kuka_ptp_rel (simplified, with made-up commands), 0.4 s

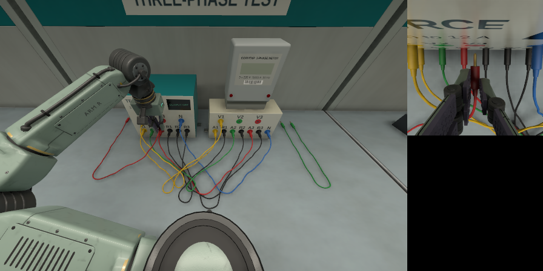R joints -85 101 67 115 -103 -96 -33, 639 177 125, 21 0 -98, -2 -100 0, 11. Torso joints 596. Base. Head 0 46. Camera 237 0 487, 70 0 -72, 0 -100 0

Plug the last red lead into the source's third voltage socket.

PTP_REL {A1 0.54, A2 0.34, A3 0.32, A4 -0.79, A5 0.02, A6 0.19, A7 0.23}
GRIP(0.3)
